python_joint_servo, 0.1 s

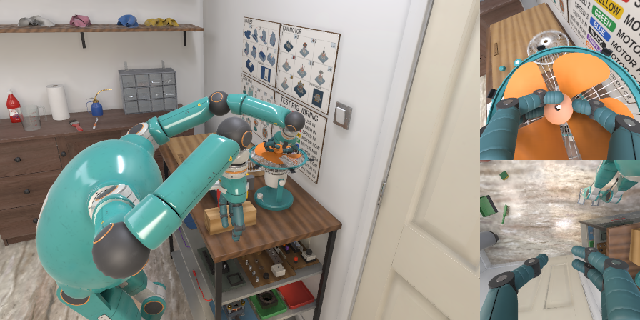R joints 141 103 -80 110 122 -115 -56, 361 -362 331, 1 0 -100, -17 99 -1, 36, tips 0 -27 145, 12 26 147, -12 26 146. L joints 137 39 -116 55 -79 107 20, 615 255 238, -5 63 -78, 97 -14 -18, 23, tips 0 25 130, 12 -3 128, -12 -28 131. Torso joints 413. Base. Camera 287 -989 821, 12 89 -44, 99 -12 3
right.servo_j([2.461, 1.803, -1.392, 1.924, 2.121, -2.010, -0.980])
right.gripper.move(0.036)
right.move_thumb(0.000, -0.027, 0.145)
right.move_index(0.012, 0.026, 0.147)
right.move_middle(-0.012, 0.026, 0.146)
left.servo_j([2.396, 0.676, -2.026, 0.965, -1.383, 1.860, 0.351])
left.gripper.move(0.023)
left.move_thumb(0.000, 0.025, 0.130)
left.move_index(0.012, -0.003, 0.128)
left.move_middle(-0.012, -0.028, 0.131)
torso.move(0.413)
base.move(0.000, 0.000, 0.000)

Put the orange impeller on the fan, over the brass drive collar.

right.move_index(0.012, 0.025, 0.146)
left.servo_j([2.393, 0.680, -2.026, 0.974, -1.383, 1.855, 0.357])
left.gripper.move(0.009)
left.move_thumb(0.000, 0.019, 0.128)
left.move_middle(-0.012, -0.020, 0.129)
